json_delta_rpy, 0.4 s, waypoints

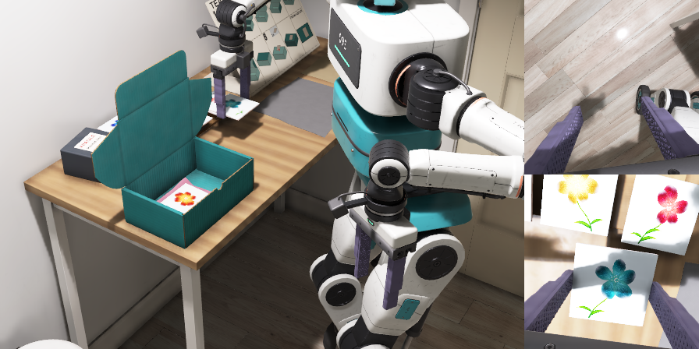R 310 -394 89, 0 0 -100, -71 -70 0, 99. L 209 439 174, 0 0 -100, 26 -97 0, 78. Base. Camera 615 1375 1106, -17 -80 -57, -98 21 0

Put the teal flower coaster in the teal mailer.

{"right": {"position": {"x": -35.8, "y": 74.8, "z": 1.1}, "rotation": {"roll": 0.3, "pitch": 0.4, "yaw": 0.0}, "grip": 0.69}, "left": {"position": {"x": 0.1, "y": 0.1, "z": -0.1}}, "base": {"forward": 0.1, "left": 0.0, "turn_left": 0.0}}
